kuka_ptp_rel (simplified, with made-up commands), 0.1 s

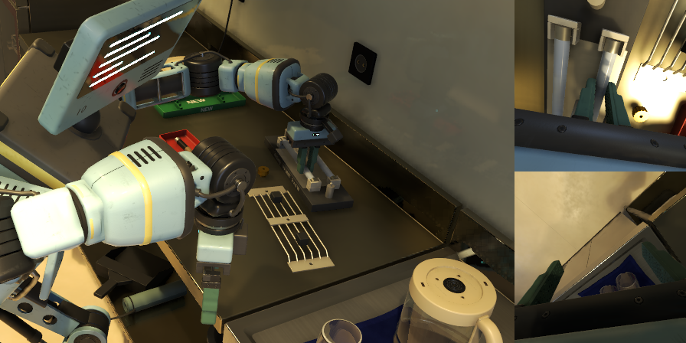R joints 24 129 34 110 131 -91 36, 424 -338 211, 0 0 -100, 0 100 0, 110. L joints 131 39 -85 72 -89 99 -38, 636 300 49, 0 0 -100, -95 -33 0, 15. Torso joints 247. Base. Camera 415 -1079 881, 6 85 -53, 99 -1 11

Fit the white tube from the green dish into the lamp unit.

L: PTP_REL {A1 -0.01, A2 0.04, A3 0.02, A4 0.08, A5 0.00, A6 -0.04, A7 0.03}
L: GRIP(27.1)
